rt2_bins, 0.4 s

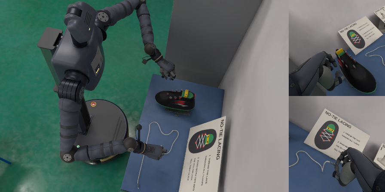R 546 -303 112, 31 18 -93, 95 -2 31, 0, tips 18 38 106, 19 52 108, 7 45 63, -10 43 56, -22 42 51. L 506 141 164, 31 -33 -89, -88 25 -40, 6, tips 17 -32 107, 18 -62 107, 7 -44 74, -10 -40 66, -22 -39 59. Base. Camera 519 -817 1637, -8 48 -87, 97 23 4

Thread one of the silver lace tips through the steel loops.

0 120 192 139 127 107 131 255 128 128 128 128 128 128 128 128 128 128 128 128 129 128 129 125 125 124 129 133 131 240 128 128 128 128 128 128 128 128 128 128 128 128 128 128 128 128 128 128
